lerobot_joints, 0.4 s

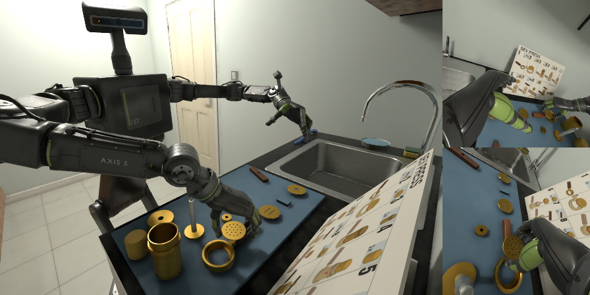R joints 96 43 -111 89 98 -36 -5, 562 -156 59, 0 0 -100, 68 73 0, 55, tips 15 12 125, 21 83 125, 4 82 125, -12 77 122, -27 78 109. L joints 79 58 -77 87 -49 34 -157, 582 169 235, -7 -90 -43, -100 7 0, 96, tips 15 12 123, 21 -106 124, 4 -106 125, -13 -107 122, -28 -104 102. Torso joints 475. Base. Camera 743 -488 420, -49 79 -37, 85 52 -3
{"right_j1.pos": 95.9, "right_j2.pos": 43.3, "right_j3.pos": -111.3, "right_j4.pos": 88.9, "right_j5.pos": 98.0, "right_j6.pos": -35.9, "right_j7.pos": -5.2, "right_grip.pos": 57, "right_thumb_x.pos": 14.7, "right_thumb_y.pos": 12.2, "right_thumb_z.pos": 124.6, "right_index_x.pos": 20.7, "right_index_y.pos": 82.6, "right_index_z.pos": 125.2, "right_middle_x.pos": 3.7, "right_middle_y.pos": 81.6, "right_middle_z.pos": 125.5, "right_ring_x.pos": -12.4, "right_ring_y.pos": 76.8, "right_ring_z.pos": 121.7, "right_little_x.pos": -27.5, "right_little_y.pos": 78.3, "right_little_z.pos": 109.3, "left_j1.pos": 79.0, "left_j2.pos": 58.4, "left_j3.pos": -77.1, "left_j4.pos": 87.4, "left_j5.pos": -48.7, "left_j6.pos": 34.4, "left_j7.pos": -157.3, "left_grip.pos": 100, "left_thumb_x.pos": 15.0, "left_thumb_y.pos": 12.0, "left_thumb_z.pos": 123.1, "left_index_x.pos": 21.1, "left_index_y.pos": -105.7, "left_index_z.pos": 124.2, "left_middle_x.pos": 4.0, "left_middle_y.pos": -106.2, "left_middle_z.pos": 125.3, "left_ring_x.pos": -12.5, "left_ring_y.pos": -106.9, "left_ring_z.pos": 121.5, "left_little_x.pos": -28.1, "left_little_y.pos": -104.4, "left_little_z.pos": 102.2, "t1.pos": 474.6, "forward.pos": 0.0, "left.pos": 0.0, "turn_left.pos": 0.0}

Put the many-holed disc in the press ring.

{"right_j1.pos": 93.9, "right_j2.pos": 50.6, "right_j3.pos": -108.3, "right_j4.pos": 88.4, "right_j5.pos": 107.1, "right_j6.pos": -39.7, "right_j7.pos": -22.9, "right_grip.pos": 53, "right_thumb_x.pos": 14.8, "right_thumb_y.pos": 14.2, "right_thumb_z.pos": 124.5, "right_index_x.pos": 20.7, "right_index_y.pos": 81.2, "right_index_z.pos": 125.1, "right_middle_x.pos": 3.7, "right_middle_y.pos": 81.3, "right_middle_z.pos": 125.3, "right_ring_x.pos": -12.4, "right_ring_y.pos": 76.8, "right_ring_z.pos": 121.7, "right_little_x.pos": -27.4, "right_little_y.pos": 78.8, "right_little_z.pos": 109.3, "left_j1.pos": 79.2, "left_j2.pos": 58.3, "left_j3.pos": -77.1, "left_j4.pos": 87.2, "left_j5.pos": -48.8, "left_j6.pos": 34.6, "left_j7.pos": -157.1, "left_grip.pos": 100, "left_thumb_x.pos": 15.0, "left_thumb_y.pos": 11.9, "left_thumb_z.pos": 123.1, "left_index_x.pos": 21.1, "left_index_y.pos": -105.6, "left_index_z.pos": 124.2, "left_middle_x.pos": 4.0, "left_middle_y.pos": -106.2, "left_middle_z.pos": 125.3, "left_ring_x.pos": -12.6, "left_ring_y.pos": -106.9, "left_ring_z.pos": 121.5, "left_little_x.pos": -28.2, "left_little_y.pos": -104.4, "left_little_z.pos": 102.2, "t1.pos": 472.8, "forward.pos": 0.1, "left.pos": -0.1, "turn_left.pos": 0.0}
